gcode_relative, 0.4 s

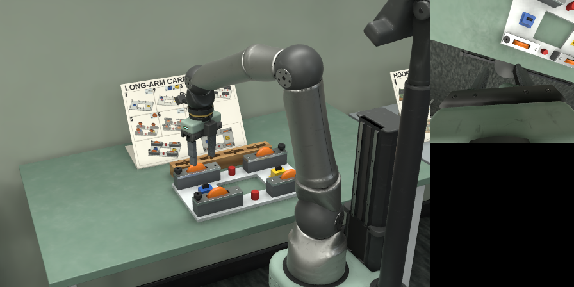R 203 -335 231, 0 0 -100, -92 -39 0, 60. Base. Camera 704 950 959, -35 -82 -45, -92 40 -3

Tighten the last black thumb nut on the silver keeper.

M2
